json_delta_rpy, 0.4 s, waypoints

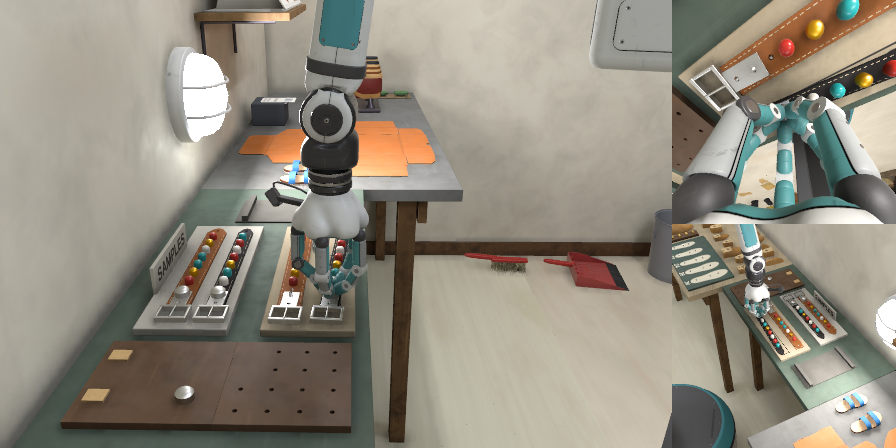R 465 156 28, 1 0 -100, -86 -51 -1, 8, tips 0 -10 144, 12 -3 145, 8 10 145, -7 11 145, -13 -4 145. Base. Camera 134 798 437, 41 -82 -40, -90 -44 -1

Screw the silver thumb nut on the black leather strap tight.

{"arm": {"position": {"x": -0.9, "y": -0.1, "z": -1.0}, "rotation": {"roll": -0.1, "pitch": 0.1, "yaw": 14.0}, "grip": 0.15, "thumb": {"thumb_x": 0.0, "thumb_y": -11.1, "thumb_z": 2.9}, "index": {"index_x": 7.6, "index_y": -3.6, "index_z": 1.9}, "middle": {"middle_x": 5.3, "middle_y": 7.4, "middle_z": 2.2}, "ring": {"ring_x": -5.8, "ring_y": 6.2, "ring_z": 2.4}, "little": {"little_x": -7.5, "little_y": -3.0, "little_z": 2.0}}}
